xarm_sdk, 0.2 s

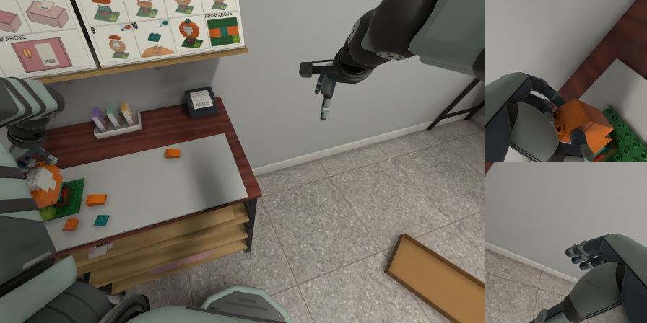R 550 -115 1104, 0 0 -100, 100 0 0, 81, tips 13 -10 103, 18 89 104, 3 90 105, -11 90 102. L 391 629 922, -1 0 -100, 46 -89 0, 19, tips 15 -17 90, 14 -60 92, 5 -38 53, -8 -35 47. Base. Camera 128 12 1398, 60 8 -79, 14 -99 0
right.set_servo_cartesian([549.8, -115.3, 1104.1, -179.9, 0.1, 90.0])
right.set_gripper_position(850)
right.move_thumb(12.5, -10.3, 103.3)
right.move_index(17.8, 89.0, 104.3)
right.move_middle(3.3, 89.6, 105.3)
right.move_ring(-10.6, 89.9, 102.2)
left.set_servo_cartesian([390.6, 628.7, 921.9, -179.8, 0.4, 27.2])
left.set_gripper_position(205)
left.move_thumb(14.8, -16.9, 90.4)
left.move_index(14.2, -60.0, 91.9)
left.move_middle(5.5, -38.0, 52.9)
left.move_ring(-8.1, -34.7, 47.2)
base.move(0.0, 0.0, 0.0)

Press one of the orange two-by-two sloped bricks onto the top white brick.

right.set_servo_cartesian([550.0, -115.2, 1104.0, -179.9, 0.0, 90.0])
left.set_servo_cartesian([390.9, 628.7, 924.7, -179.8, 0.4, 27.2])
left.set_gripper_position(268)
left.move_thumb(12.8, -11.9, 90.4)
left.move_index(13.2, -65.9, 91.9)
left.move_middle(5.5, -37.0, 55.9)
left.move_ring(-8.1, -33.7, 49.2)
